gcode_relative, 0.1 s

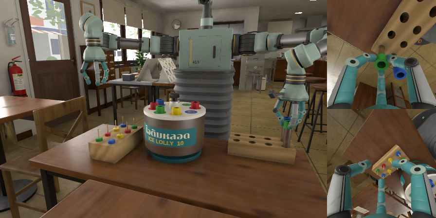R 439 -438 1009, 0 0 -100, -16 99 0, 56, tips 0 -36 147, 31 18 147, -31 18 147. L 420 350 870, 0 0 -100, -51 -86 0, 26, tips 0 20 146, 18 -11 146, -18 -11 146. Base. Camera 1276 108 1129, -93 -26 -25, -27 96 -1

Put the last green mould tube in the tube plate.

T1 G91 G1 X0.0 Y0.0 Z0.0 A0.0 B0.0 C0.0 S56.1
T2 G91 G1 X-0.1 Y0.1 Z18.2 A0.0 B0.0 C0.0 S10.6
